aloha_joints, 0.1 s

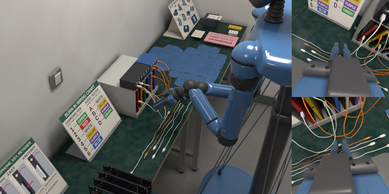R joints -37 -8 116 -34 -77 49, 476 -72 106, 70 -16 -69, -23 -97 -1, 15. L joints -30 -2 123 -36 -84 41, 513 112 184, 72 25 -64, 33 -94 0, 15. Torso joints 677. Base. Camera -48 1467 1395, 33 -71 -62, -91 -41 -1
[-0.531, -0.037, 2.146, -0.628, -1.473, 0.722, 0.16, -0.645, -0.140, 2.031, -0.602, -1.345, 0.849, 0.16, 0.677, 0.000, 0.000, 0.000]

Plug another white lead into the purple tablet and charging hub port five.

[-0.500, -0.073, 2.103, -0.698, -1.476, 0.849, 0.16, -0.689, -0.082, 1.955, -0.652, -1.476, 1.010, 0.16, 0.677, 0.000, 0.000, 0.000]
